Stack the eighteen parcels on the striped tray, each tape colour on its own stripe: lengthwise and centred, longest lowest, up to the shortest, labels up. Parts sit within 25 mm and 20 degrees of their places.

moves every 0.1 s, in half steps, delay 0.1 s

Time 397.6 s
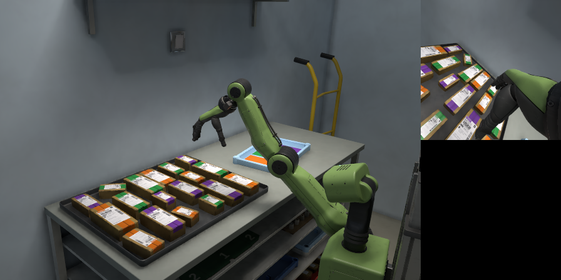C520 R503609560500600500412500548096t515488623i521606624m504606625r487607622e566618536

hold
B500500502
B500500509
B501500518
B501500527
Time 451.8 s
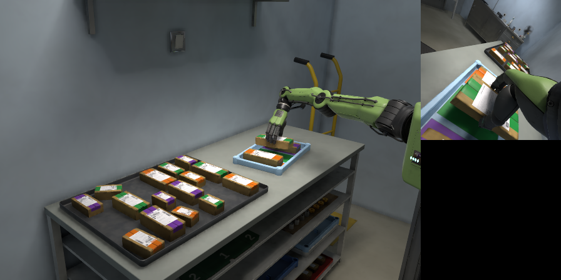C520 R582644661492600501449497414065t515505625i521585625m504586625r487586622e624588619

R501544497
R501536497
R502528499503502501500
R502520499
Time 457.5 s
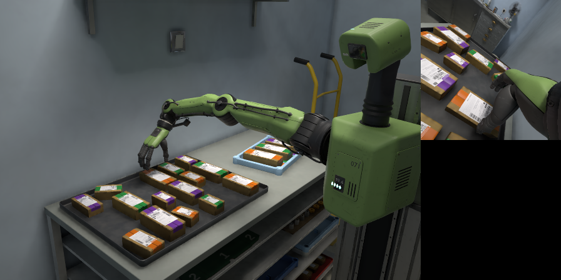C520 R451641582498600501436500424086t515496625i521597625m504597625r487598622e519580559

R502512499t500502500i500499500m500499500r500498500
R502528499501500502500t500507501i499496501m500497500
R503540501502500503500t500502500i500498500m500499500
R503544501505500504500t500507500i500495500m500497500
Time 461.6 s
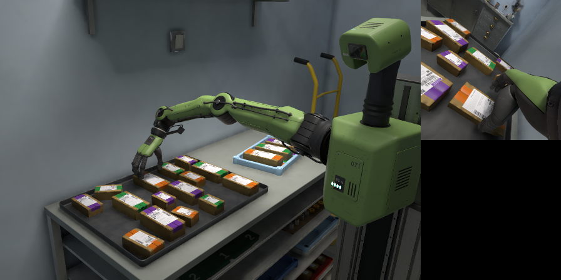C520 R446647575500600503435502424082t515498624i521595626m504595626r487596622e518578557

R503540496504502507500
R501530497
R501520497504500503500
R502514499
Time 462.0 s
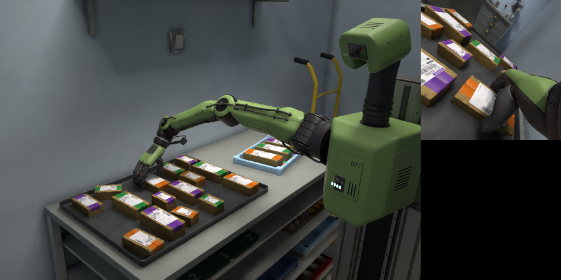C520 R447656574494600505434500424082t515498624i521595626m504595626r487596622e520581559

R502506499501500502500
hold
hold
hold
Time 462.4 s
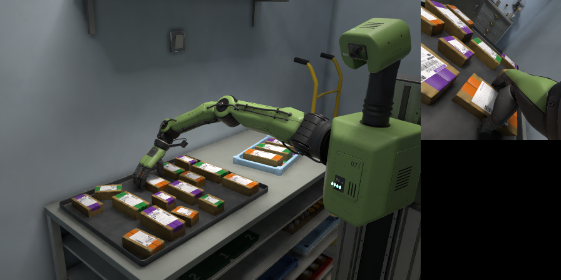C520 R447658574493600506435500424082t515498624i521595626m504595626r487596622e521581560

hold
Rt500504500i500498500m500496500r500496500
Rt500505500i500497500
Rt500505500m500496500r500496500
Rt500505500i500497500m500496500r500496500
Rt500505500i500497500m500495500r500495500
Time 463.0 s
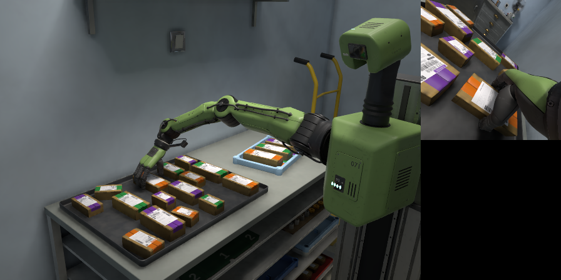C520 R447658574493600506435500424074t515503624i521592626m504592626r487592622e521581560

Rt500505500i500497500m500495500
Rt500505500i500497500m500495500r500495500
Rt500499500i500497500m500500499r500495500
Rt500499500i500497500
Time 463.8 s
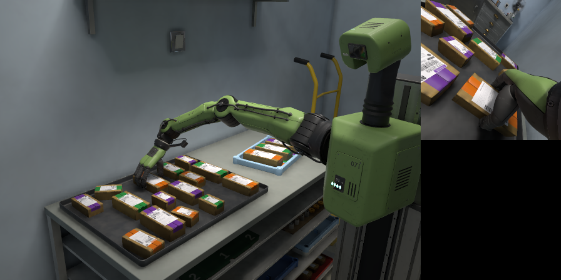C520 R447658574493600506435500424067t515505624i521586626m504588625r487587622e521581560

Rt500511500i500497500m500497500
Rt501518499i499494500m500495500r500498500
Ri499492500r500498500
R500496500t501517499i499489500m500494500r500497500
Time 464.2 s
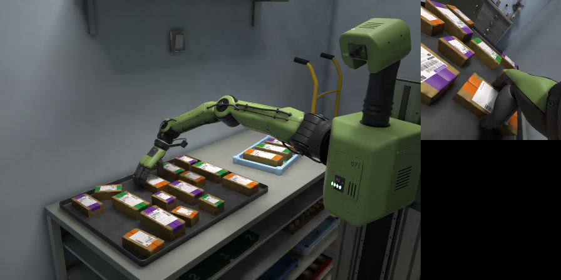C520 R447658574493600506435500424063t515508624i521586625m504586625r487586622e521581560

R500484500499500498500t500516499i500488500m500493500
R499470498495498496500
R496454489494494494500m500494499
R491444475495488496500t500517499i500490499m500495499
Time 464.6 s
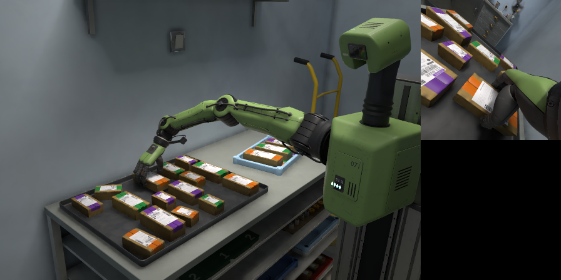C520 R447654574495600504435499424062t515508624i521585626m504585625r487585622e520580559

R485446453496478497500
R484458438498472501500
R486470434499470503500
R489476440499474503500
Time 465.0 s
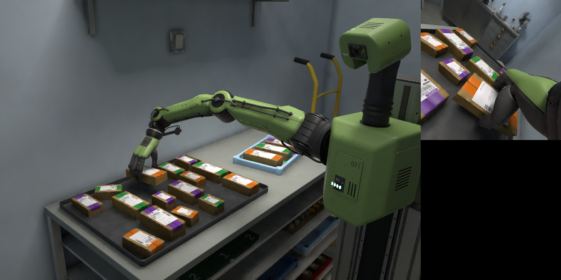C520 R443644564496600501449498414062t515508624i521585625m504585625r487585622e516576555

R492482449499478503500
R494486460499482503500
R496488472499486503500
R498492480501490502500
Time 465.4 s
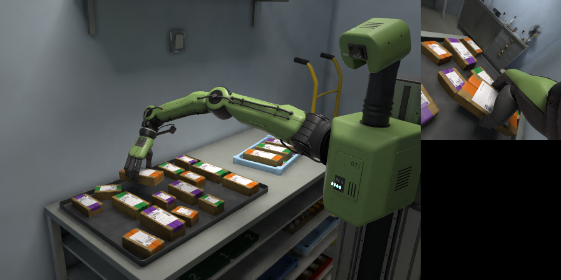C520 R442641554494600500463497407062t515508624i521585625m504585625r487585622e513572552

R500496488500496500500
hold
hold
hold
hold
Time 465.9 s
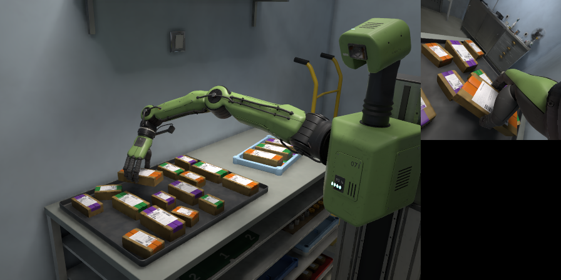C520 R441640552494600499466497406062t515508624i521585625m504585625r487585622e513571551

hold
B495500499
B487500497
B478500494
B469500492
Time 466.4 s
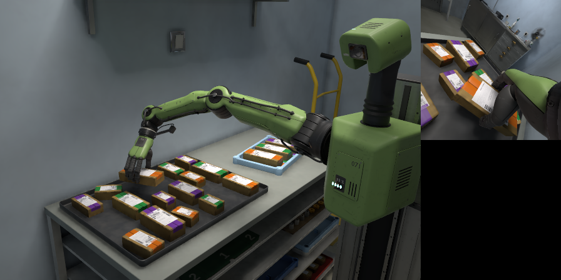C520 R443640553494600500466497406062t515508624i521585625m504585625r487585622e515571553

B461500490
B453501488
B447501486
B441501486
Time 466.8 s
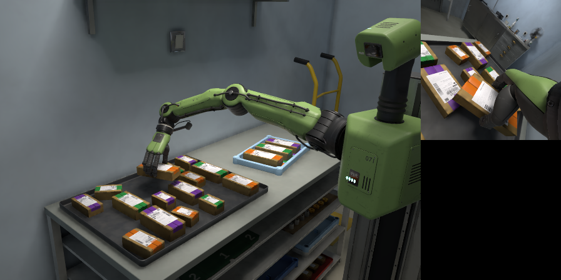C520 R459640567494600500463497407062t515508624i521585625m504585625r487585622e530571564

Rt499517499r501497500 B436501486
B432501484
B430501484
B429501483
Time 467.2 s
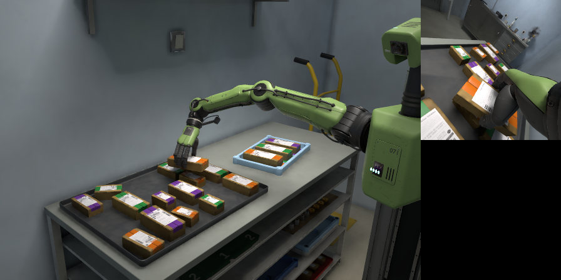C520 R486640588494600500459497409062t515508624i521585625m504585625r488585622e558571582

B429501483
B430501483
B433501484
B437501485
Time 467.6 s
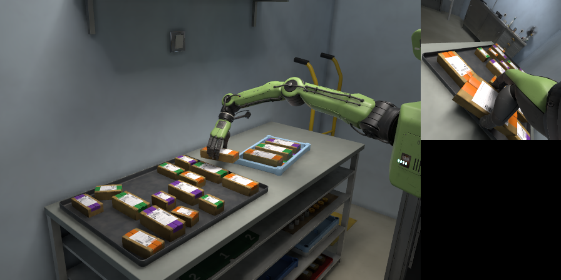C520 R518640610493600500454497411062t515508624i521584625m504585625r488585622e589571600

B441501486
B447501488
B453501489
B461500492
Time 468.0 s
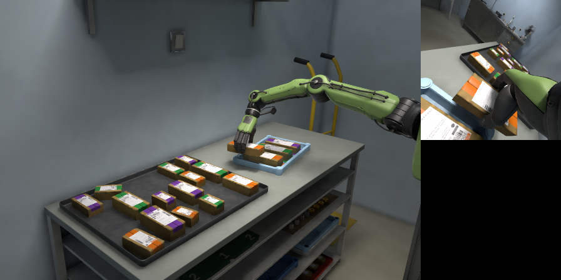C520 R546640628493600500450497413062t515508624i521584625m504585625r488585622e616571615

B470500494
B479500495
B488500495
hold
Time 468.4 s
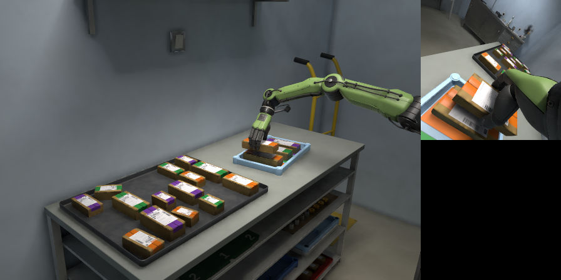C520 R561640636493600501449497414062t515508624i521584625m504585625r488585622e631571622

hold
hold
Rt501518499i500491500r499498499
hold
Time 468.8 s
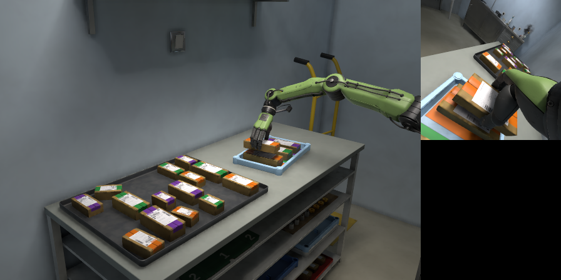C520 R562640637493600501448497414062t515508624i521584625m504585625r488585622e632571623

hold
hold
R510510506500498500500
R520520512501496502500
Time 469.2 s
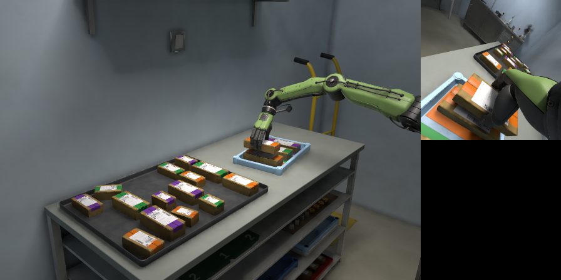C520 R562640637494600501448497414062t515508625i521585625m504585625r487585621e632571623

R518528511
R508530502502500503500
R502524499
R501516497504500503500
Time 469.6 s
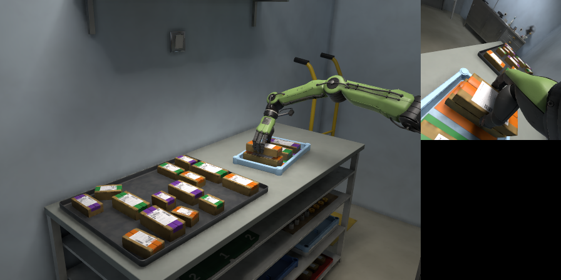C520 R565646639492600501450497414062t515508625i521585625m504585625r487585621e634573624

hold
hold
Rt500513499i500492500m500496499
Rt500504500i500497500m500499500r500499500
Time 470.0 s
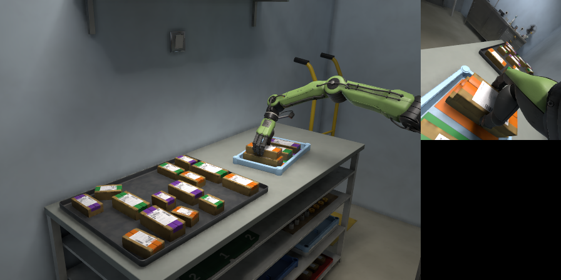C520 R565647639491600503450498413062t515508624i521585625m504585625r487585621e634574625

R502500499t500499500i500501500m500501500r500501500
R500496500497500499500t500498500i500502500m500502500r500502500
R500482500496500497500t500497500i500503500m500503500r500504500
R501466502495500496500t500496500i500504500m500504500r500505500
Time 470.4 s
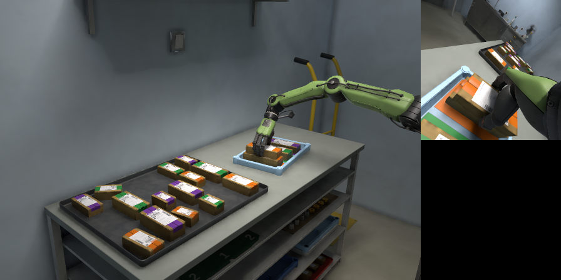C520 R565647639492600502450498413067t515505624i521587625m504587625r487587621e634574625

R500442504494502494500t500492500i500508500m500508500r500509500
R505434513493504492500t500494500
R513450532492516490500r501505500
R521474550494528490500
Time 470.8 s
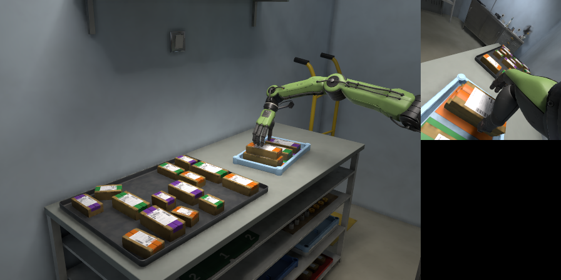C520 R566635641496600498448496415082t515498624i521595626m504595625r487595621e633571623

R525490557494532490500
R525498553497530490500
R521500541498526492500
R517502534499522494500
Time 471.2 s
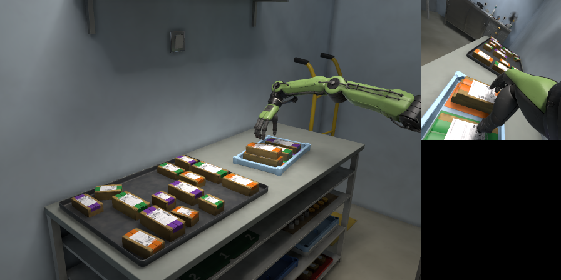C520 R571633652502600495430498429083t515498624i521595626m504595625r488596621e635574625

R512500525500516496500
R510500517501510497500
R507500508499504498500
hold
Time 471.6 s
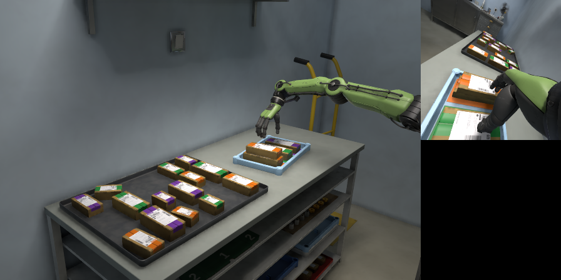C520 R574634656504600494423499436083t515498624i521595626m504595625r488596621e636576626

R500500500500500500500
hold
B501500500
B508500504
B520500512
